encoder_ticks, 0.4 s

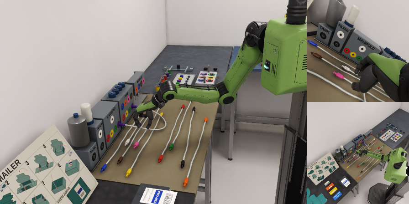R joints 9 25 100 -74 39, 536 -358 951, 9 -4 -99, 82 -56 10, 27, tips 16 26 124, 24 67 125, 7 67 125, -10 40 66. Torso joints 829. Base. Camera 787 977 1720, -20 -88 -43, -97 25 -6
2147,2330,3189,1210,2491,27,16,26,124,24,67,125,7,67,125,-10,40,66,829,0,0,2048

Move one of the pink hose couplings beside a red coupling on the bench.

2166,2314,3122,1264,2479,27,16,25,124,24,67,125,7,68,125,-10,40,66,829,0,0,2048
